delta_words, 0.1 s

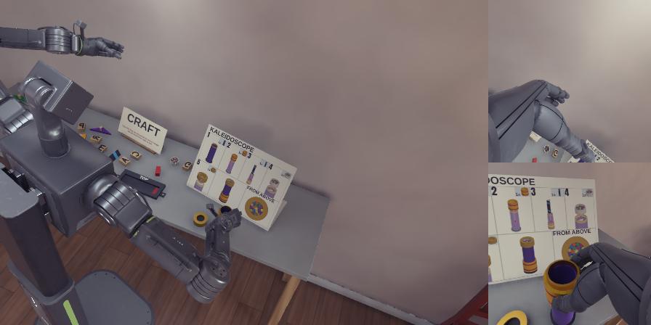R 104 1238 894, -26 79 56, 89 -3 46, 51, tips 12 8 104, 18 72 106, 3 71 106, -10 65 102, -23 68 91. L -319 756 1181, 93 36 5, 15 -26 -95, 81, tips 13 10 103, 18 -89 104, 3 -89 105, -11 -90 102, -24 -88 86. Base. Camera 2128, 10 72 69, 99 -14 0

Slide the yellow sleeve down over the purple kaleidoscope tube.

R down 52 tipaway 0 close 15t501518498i499487499m500495499r500500500l500501500 L right 0 tipaway 0
